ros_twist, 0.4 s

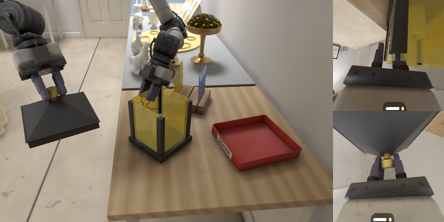R 641 -25 1086, 55 27 -79, -44 90 0, 27. L 480 216 953, 29 -45 -85, 84 54 0, 24. Base. Camera 1185 101 1376, -80 21 -56, 24 97 1

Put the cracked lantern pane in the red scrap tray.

right_twist: {linear: {x: 0.000, y: 0.000, z: 0.000}, angular: {x: 0.00, y: 0.00, z: 0.00}}
right_gripper: {position: 0.000}
left_twist: {linear: {x: 0.000, y: 0.000, z: 0.000}, angular: {x: 0.00, y: 0.00, z: 0.00}}
left_gripper: {position: 0.000}
cmd_vel: {linear: {x: 0.000, y: 0.000}, angular: {z: 0.000}}
